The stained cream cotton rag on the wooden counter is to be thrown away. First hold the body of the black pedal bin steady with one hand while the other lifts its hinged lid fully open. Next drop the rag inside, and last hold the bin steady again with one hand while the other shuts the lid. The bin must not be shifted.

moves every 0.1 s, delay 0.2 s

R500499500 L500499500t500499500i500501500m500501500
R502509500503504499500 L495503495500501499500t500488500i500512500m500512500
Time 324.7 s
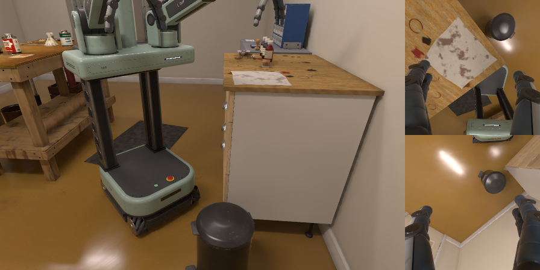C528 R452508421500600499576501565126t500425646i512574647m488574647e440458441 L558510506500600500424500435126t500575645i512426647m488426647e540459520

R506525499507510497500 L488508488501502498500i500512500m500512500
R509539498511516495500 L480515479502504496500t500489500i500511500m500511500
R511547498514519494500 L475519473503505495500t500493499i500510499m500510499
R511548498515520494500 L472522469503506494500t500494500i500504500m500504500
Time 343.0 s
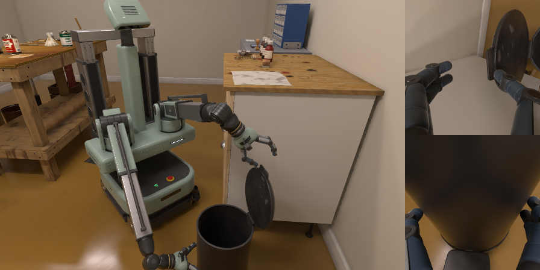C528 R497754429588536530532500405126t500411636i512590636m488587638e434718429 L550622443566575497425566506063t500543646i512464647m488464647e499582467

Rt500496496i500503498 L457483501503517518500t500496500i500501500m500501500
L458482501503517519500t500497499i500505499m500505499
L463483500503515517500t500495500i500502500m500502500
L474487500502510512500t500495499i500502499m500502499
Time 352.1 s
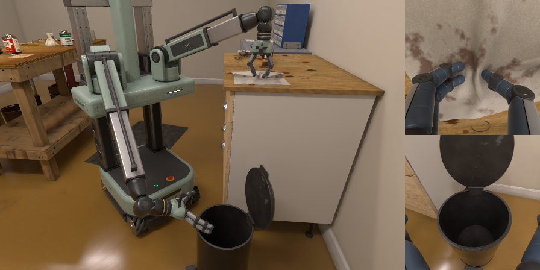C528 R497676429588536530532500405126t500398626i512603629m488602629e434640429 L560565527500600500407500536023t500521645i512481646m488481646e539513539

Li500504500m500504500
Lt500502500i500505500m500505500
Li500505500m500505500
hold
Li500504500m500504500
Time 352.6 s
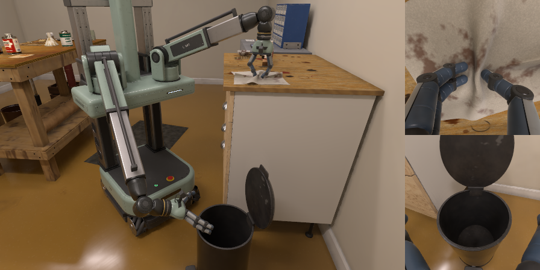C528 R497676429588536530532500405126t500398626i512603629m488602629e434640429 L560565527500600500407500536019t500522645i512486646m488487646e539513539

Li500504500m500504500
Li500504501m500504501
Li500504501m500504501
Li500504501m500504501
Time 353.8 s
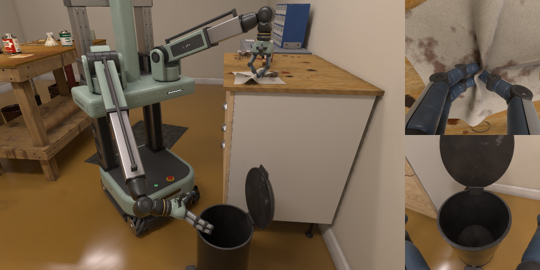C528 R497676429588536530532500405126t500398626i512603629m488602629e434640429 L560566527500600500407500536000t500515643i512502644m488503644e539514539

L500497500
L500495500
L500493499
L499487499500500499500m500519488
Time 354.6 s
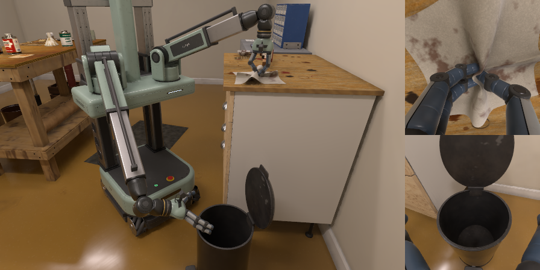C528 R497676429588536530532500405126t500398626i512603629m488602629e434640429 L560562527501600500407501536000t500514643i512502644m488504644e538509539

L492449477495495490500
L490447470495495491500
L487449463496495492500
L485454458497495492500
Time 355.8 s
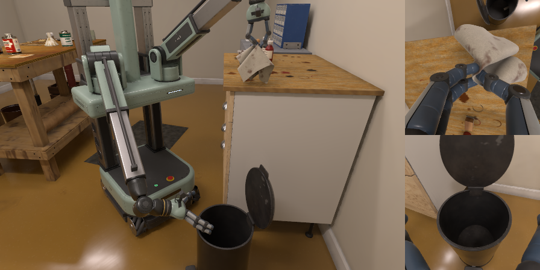C528 R497676429588536530532500405126t500398626i512603629m488602629e434640429 L553531506521598492405522524000t500514643i512502644m488504644e525485524

hold
L500500499
hold
hold
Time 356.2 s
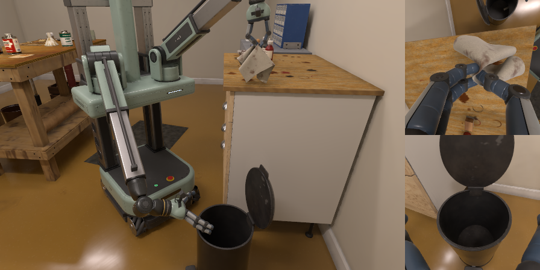C528 R497676429588536530532500405126t500398626i512603629m488602629e434640429 L553531506521598492405522524000t500514643i512502644m488504644e525485524

hold
hold
hold
hold
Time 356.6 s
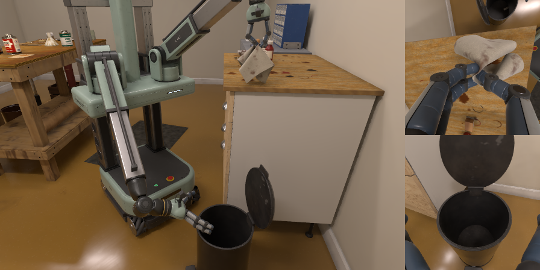C528 R497676429588536530532500405126t500398626i512603629m488602629e434640429 L553531505521598492405522524000t500514643i512502644m488504644e525485524

hold
L493492482499498498500
L486487463499496497500
L479487445499494496500
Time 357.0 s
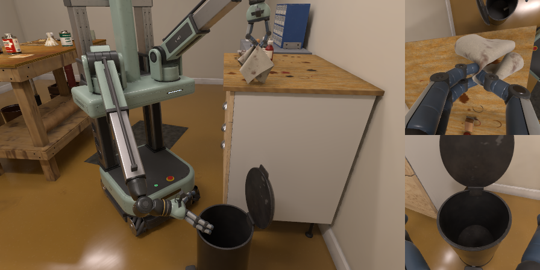C528 R497676429588536530532500405126t500398626i512603629m488602629e434640429 L553531505521598492405522524000t500514643i512502644m488504644e524485523

L476494438499493496500
L475507438500493497500
L474518440500493497500
L475530444500493498500
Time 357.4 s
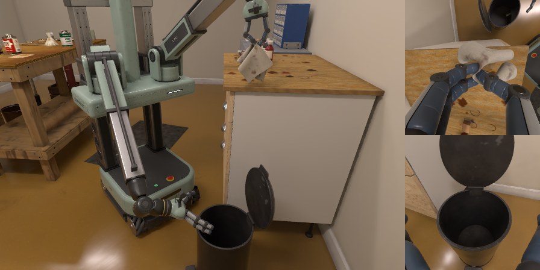C528 R497676429588536530532500405126t500398626i512603629m488602629e434640429 L547528489525597493405526518000t500514643i512502644m488504644e517483507

L476539449500493498500
L478547455501494499500
L479552460501494499500
L480556464501495500500
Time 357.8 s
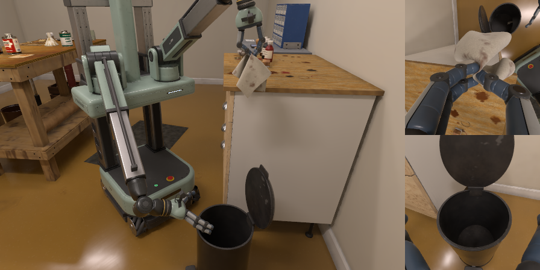C528 R497676429588536530532500405126t500398626i512603629m488602629e434640429 L539538471528596496405528510000t500514643i512502644m488504644e509493491

L481558468500495500500
L482560471500495500500
L483562474500495499500
L484563476501495499500
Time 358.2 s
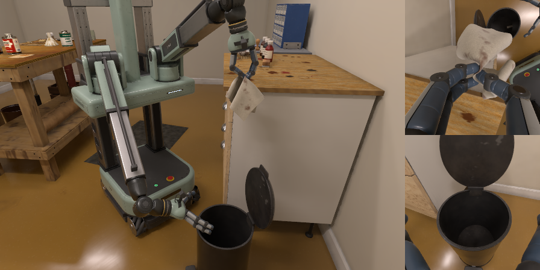C528 R497676429588536530532500405126t500398626i512603629m488602629e434640429 L533556460528596499404528505000t500514643i512502644m488504644e504508480

L485563478501496499500
L485564478500496499500
L485564479500496499500
L484564478500495498500
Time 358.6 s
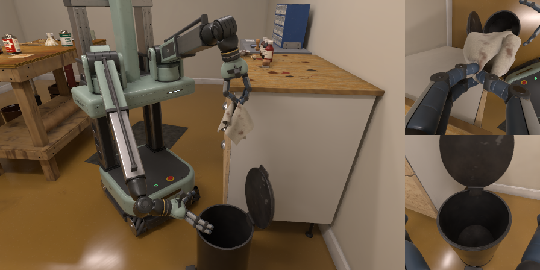C528 R497676429588536530532500405126t500398626i512603629m488602629e434640429 L528576452529596502404529500000t500514643i512502644m488504644e499526472

L485563478500495498500
L484561477499495497500
L485558477499496497500
L486550478499496497500
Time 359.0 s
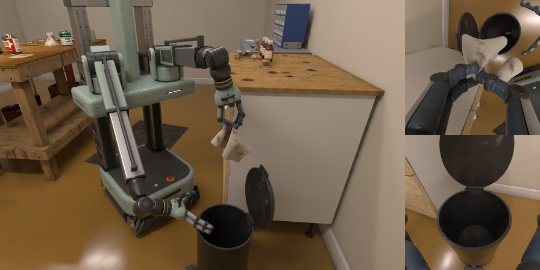C528 R497676429588536530532500405126t500398626i512603629m488602629e434640429 L523596445531595503405531495000t500514643i512502644m488504644e494543465

L488540480499497498500
L492525486
L495513493
hold
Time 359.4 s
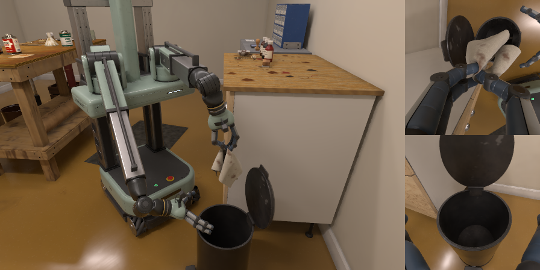C528 R497676429588536530532500405126t500398626i512603629m488602629e434640429 L519612438534594504406534491000t500514643i512502644m488504644e490556459

hold
L500499500
hold
hold
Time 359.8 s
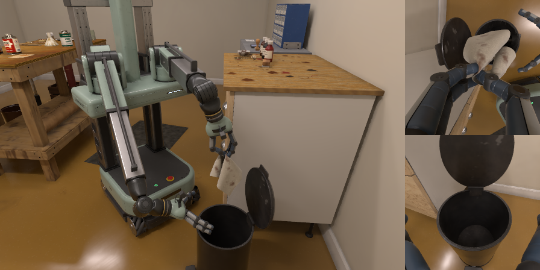C528 R497676429588536530532500405126t500398626i512603629m488602629e434640429 L518615437534594504406534491000t500514643i512502644m488504644e490557458

hold
L500498500
hold
hold
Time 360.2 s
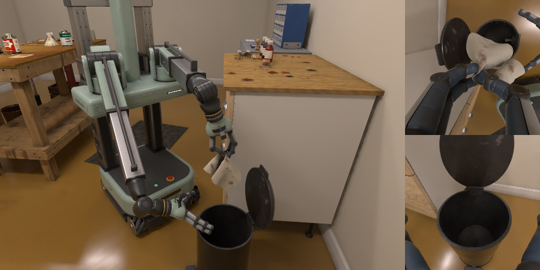C528 R497676429588536530532500405126t500398626i512603629m488602629e434640429 L518615437534594504406534491000t500514643i512502644m488504644e490557458

hold
hold
hold
hold
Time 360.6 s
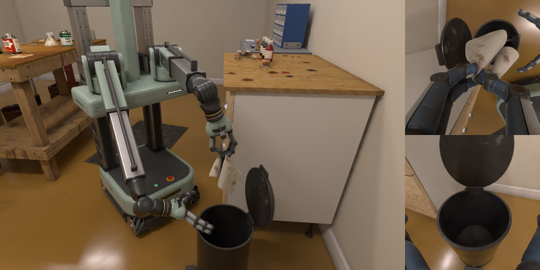C528 R497676429588536530532500405126t500398626i512603629m488602629e434640429 L518614437534594504406534491000t500514643i512502644m488504644e490557458

hold
R500500501 L500500501
R500504501e500504500 L500504501e500505501
R500509501e500509500 L500509501e500510501
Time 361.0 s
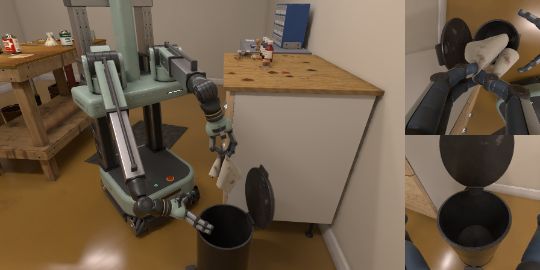C528 R497676429588536530532500405126t500398626i512603629m488602629e434640429 L518614437534594504406534491000t500514643i512502644m488504644e490557458

R500514500e500515500 L500514500e500515500
R500519500e500520500 L500519500e500520500
R500524500e500525500 L500524500e500525500
R500529500e500530500 L500529500m500520487e500529500
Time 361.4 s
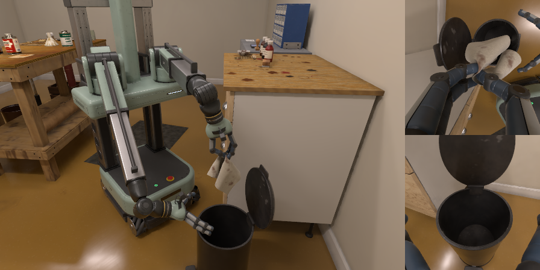C528 R497680429588536530533500405126t500398626i512603629m488602629e434644429 L518618437534594504406534491000t500514643i512502644m488504644e490561458

R500532500e501532500 L500532500e500533500
R500530500e500531500 L500530500e500531500
R500529500e500530500 L500529501e500530501
R500529500e500530500 L500529501e500530501
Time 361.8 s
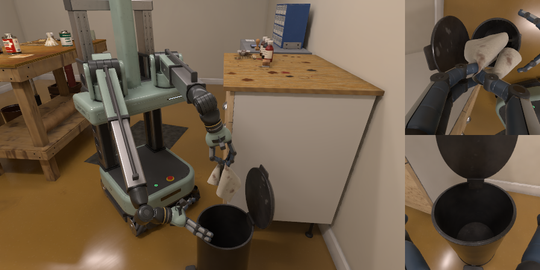C528 R497689429588536530533500405126t500398626i512603629m488602629e434654429 L518627437534594504406534491000t500514643i512502644m488504644e490570458

R500529500e500530500 L501529501e500530501
R500528500e501529501 L501527500e501529500
R500526501e500527500 L500526500e500527500
R500528501e500529500 L500528500e500529500
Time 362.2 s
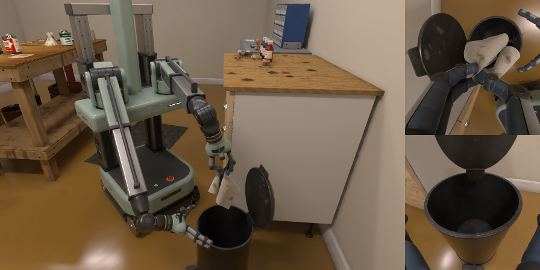C528 R497699429588536530532500405126t500398626i512603629m488602629e434664429 L518637437534594504406534491000t500514643i512502644m488504644e490580458

R500529500e500530500 L500530500e499531500
R500529500e500530500 L500529500e500530500
R500527500e500528500 L500527500e500528500
R500526500e500527500 L500526500e499527501
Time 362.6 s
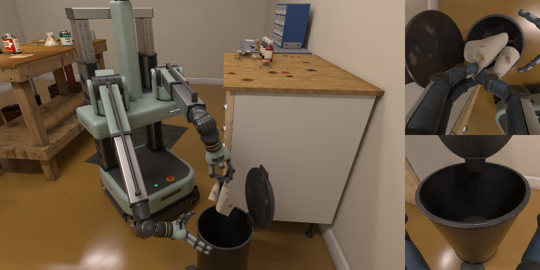C528 R497708429588536530532500405126t500398626i512603629m488602629e434673429 L518646437534594504406534491000t500514643i512502644m488504644e490589458

R500526500e500527500 L500525501e500526501
R500526500e500527500 L500525501e500527501
R500527500e500528500 L500527501e500528501
R500526500e500528500 L500527500e500528500
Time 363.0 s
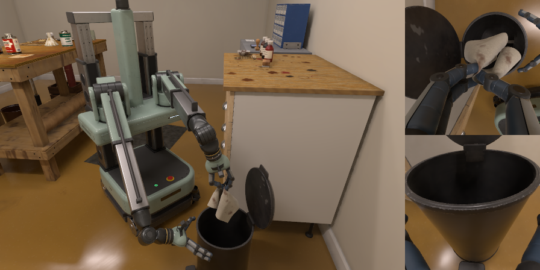C528 R497717429588536530532500405126t500398626i512603629m488602629e434682429 L518655437534594504406534491000t500514643i512502644m488504644e490598458

R500529500e500530500 L500529500e500530500
R500529501e500530500 L500529500e500530500
R500530501e500531500 L500529500e500531500
R500530500e500531500 L500530500e500531500
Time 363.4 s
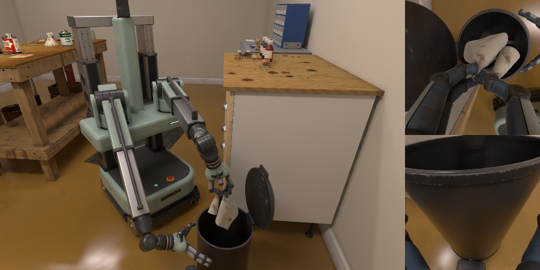C528 R497726429588536530532500405126t500398626i512603629m488602629e434691429 L518664437534594504406534491000t500514643i512502644m488504644e490607458

R500530500e500531500 L500530500e500531500
R500530500e500530499 L500530500e500531500
R500528500e500529500 L500529500e500530500
R500528500e500529500 L500528500e500529501
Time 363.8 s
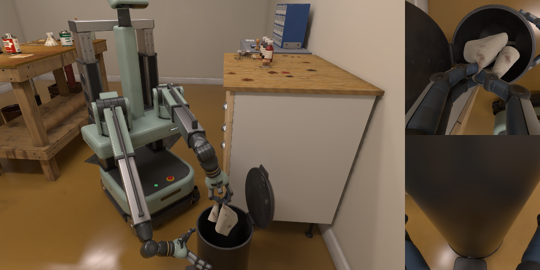C528 R497736429588536530532500405126t500398626i512603629m488602629e434701429 L518674437534594504406534491000t500514643i512502644m488504644e490617458

R500528500e500529500 L500528501e500529501
R500528500e500529500 L500528501e500529501
R500526500e500527500 L500526501e500528501
R500523500e500524500 L500523500e500525500
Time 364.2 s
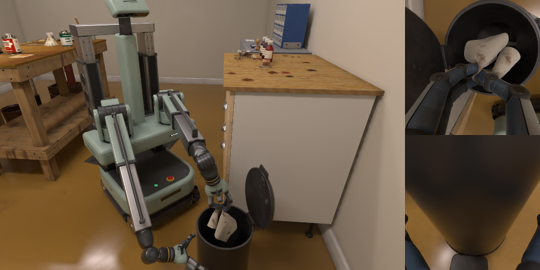C528 R497745429588536530532500405126t500398626i512603629m488602629e434710429 L518683437534594504406534491000t500514643i512502644m488504644e490626458

R500518500e500519500 L500518500e500520500
R500512500e500514501 L500512500e499514500
R500507500 L500507500
hold
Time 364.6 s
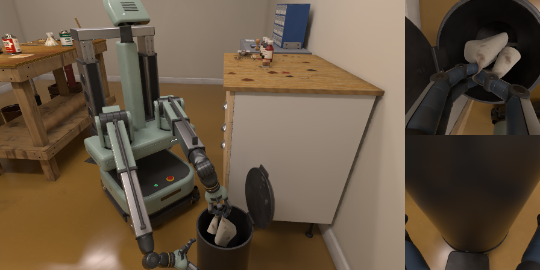C528 R497752429588536530532500405126t500398626i512603629m488602629e434717429 L518690437534594504406534491000t500514643i512502644m488504644e490633458

hold
hold
hold
hold
hold
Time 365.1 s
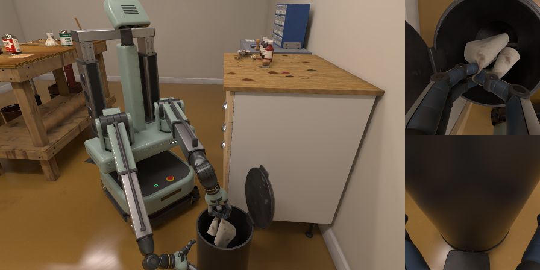C528 R497754429588536530532500405126t500398626i512603629m488602629e434718429 L518692437534594504406534491000t500514643i512502644m488504644e490634458

hold
hold
hold
hold
hold
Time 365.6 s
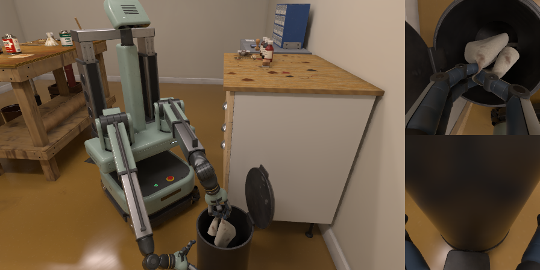C528 R497754429588536530532500405126t500398626i512603629m488602629e434718429 L518692437534594504406534491000t500514643i512502644m488504644e490634458

Rt500502502i500497502m500497502 L500498500
Rt500512510i500486508m500487508 L500497500t500482491i500511493m500509494
Rt500512510i500487508m500487508 L500496500t500508502i500481504m500479504
Rt500512510i500488507m500488508 L500495500t500535504i500451504m500449505
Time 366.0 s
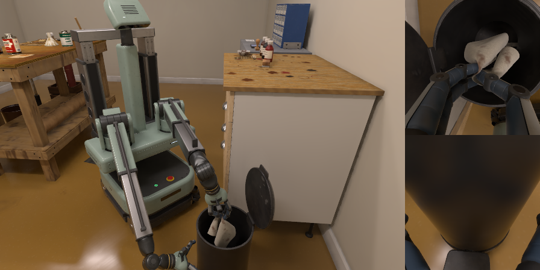C528 R497754429588536530532500405126t500401628i512598632m488598631e434718429 L518691437534594504406534491000t500514643i512502644m488504644e490634458

Rt500511508i500489507m500490507 L500493501t500543503i500444502m500443502
Rt500504503i500495504m500495504 L501489501i500458499
Rt500503501i500496502m500496502 L502480501500500497500m500479497
Rt500502501i500496502m500496501 L505470502500500495500t500505499
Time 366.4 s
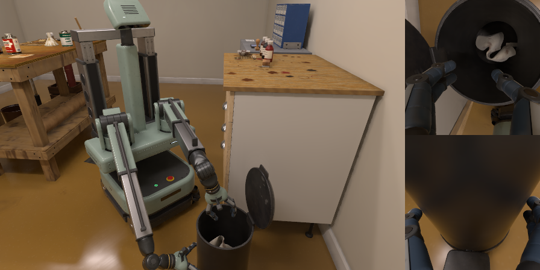C528 R497754429588536530532500405126t500415639i512586639m488585640e434718429 L518690437534594504406534491081t500551646i512452648m488453648e490632458

L507457502501500492500
Rt500503502i500495503m500497502 L510446503501500489500i500499500
L512438504501500488500
L513433504501500486500
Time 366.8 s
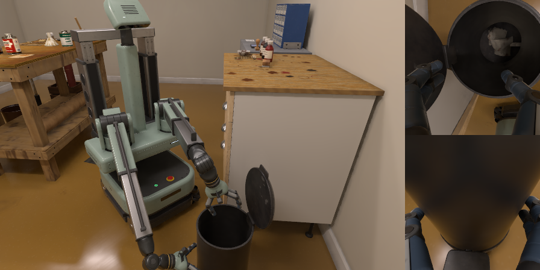C528 R497754429588536530532500405126t500416640i512585640m488581641e434718429 L520678437540591504409541491093t500555645i512445647m488445647e488624459

Rt500503502i500494503m500498501 L513432505502500486500
L514432505502500486500
Rt500504502m500497501 L520434506502499486500
Ri500493503 L528437507501499487500
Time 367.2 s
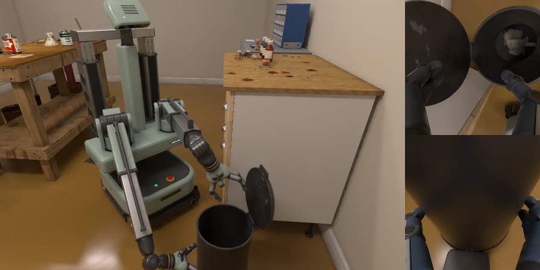C528 R497754429588536530532500405126t500416640i512585640m488581642e433718429 L525657439553584505416554492093t500556645i512445647m488445647e485609459

L540449510501499489500
L551463512501500492500
L559484514
R501499501 L560502514
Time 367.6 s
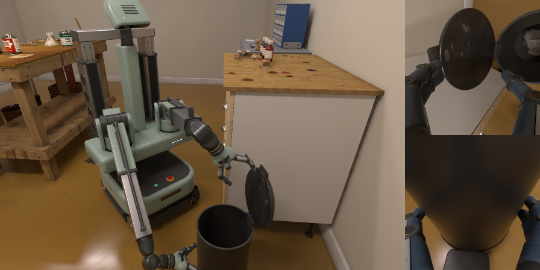C528 R497754429588536530532500405126t500416640i512584640m488580642e433718429 L536640441563577507423564492093t500556645i512445647m488445647e490598460

L547522511
L530535507500500499500
L514538503
L505534501
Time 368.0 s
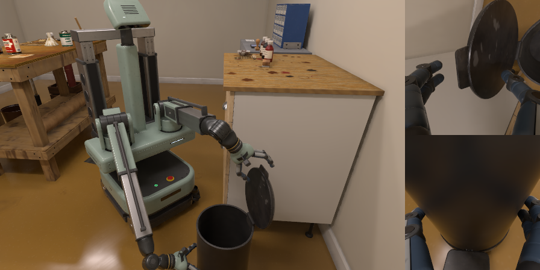C528 R497754429588536530532500405126t500416640i512584640m488580642e433718429 L552643445565576507425565492093t500556645i512445647m488445647e503602463

L500523501
hold
hold
hold
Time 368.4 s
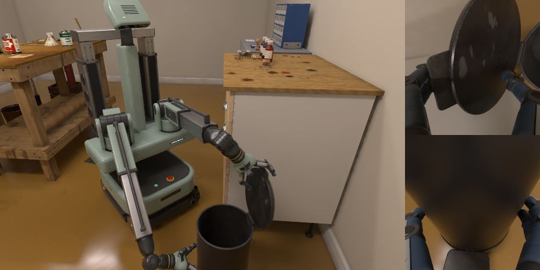C528 R497754429588536530532500405126t500416640i512585640m488580642e433718429 L553652445565575507425566492093t500556645i512445647m488445647e503610464

hold
hold
L488497497500500501500
L474496494500500502500
L456494490499499505500
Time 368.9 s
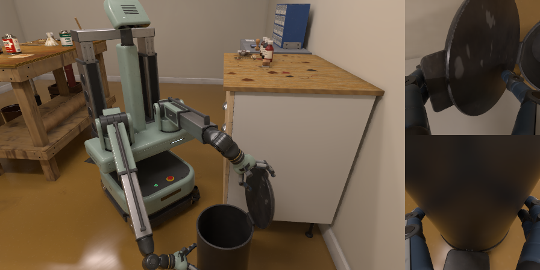C528 R497754429588536530532500405126t500416640i512585640m488580642e433718429 L553653445565576507425566492093t500556645i512445647m488445647e503610464

L445494488499499508500
L436497486499498509500i500501500
L433502485499498509500
L432512485499498507500
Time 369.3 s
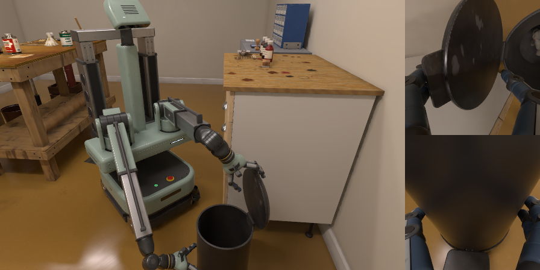C528 R497754429588536530532500405126t500416640i512584640m488580642e433718429 L537651442560580507421560491094t500556645i512445647m488445647e492607461

L433520485500498505500
L436531486500498503500
L441539486500497502500
L449548488500497501500
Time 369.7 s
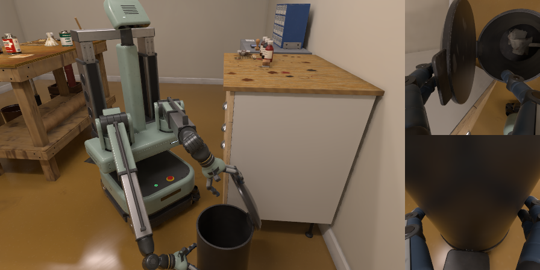C528 R497754429588536530532500405126t500416640i512584640m488580642e433718429 L516657437555583508418555489094t500556645i512445647m488445647e477610456

L457556490500497501500
L467562492500497500500
L475566494500497499500
L482563495500498498500
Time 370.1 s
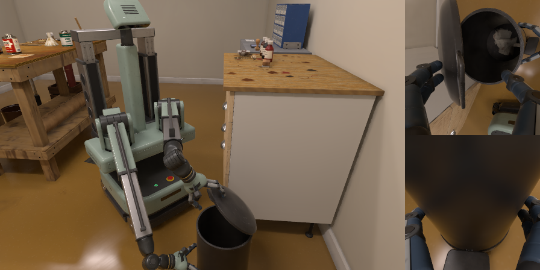C528 R497754429588536530532500405126t500416640i512584640m488580642e433718429 L501673433554584510418555486093t500556645i512445647m488445647e464624452

L487558496500498496500
L490548497501499495500
L494538499501499494500
L496529499501499495500
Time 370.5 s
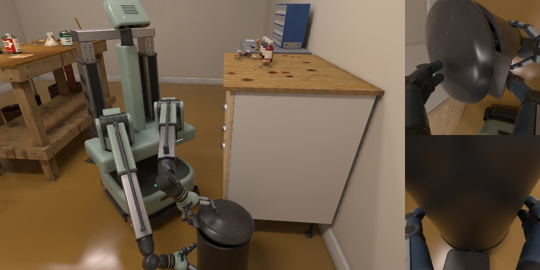C528 R497754429588536530532500405126t500416640i512584640m488580642e433718429 L496693432557581512420558484094t500556645i512445647m488445647e459641450

L498521500501499496500
L499513500500499497500
hold
Rt500503501i500493504m500497502
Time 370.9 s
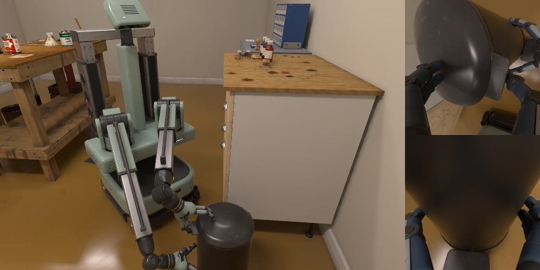C528 R497754429588536530532500405126t500416640i512584640m488580642e433718429 L495701432561578513424563484094t500556645i512445647m488445647e456650449

Lm500501500
hold
hold
R498497500t500501501i500496502m500499501 L491498498500500503500t500512500i500488500m500488500
R494493499t500500501i500500499m500500499 L483494496499500506500t500518501i500478499m500478500
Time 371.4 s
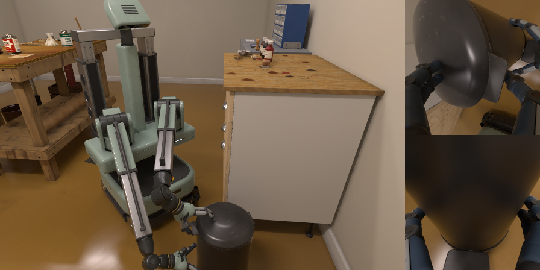C528 R497754429589536530532500405126t500416640i512584641m488580643e433718429 L495701432562577513424563484095t500556645i512444647m488444646e455651449

R490489497t500498498i500502498m500502498 L478481495498500511500i500477498m500479499
R486485495t500495496i500505496m500505496 L480465496497500516500t500508500i500491499m500492499
R481481493t500489491i500511493m500514491 L489448498496500518500t500503499i500501500m500502500
R476476492t500484487i500517489m500520487 L498436500496500518500i500504501
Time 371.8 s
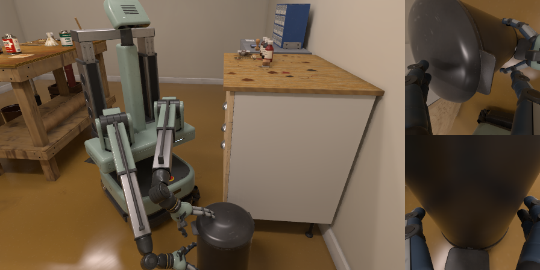C528 R494751428588536530532500405126t500415639i512586639m488582641e431715428 L489697430554583512419556483126t500574646i512421645m488423646e454644448

R469469490i500514491 L505428501496500516500
R464463488t500492493m500510493 L507426502497500513500
R460457486t500496497 L507428502498500511500
R459454486 L506435502498500509500i500501500
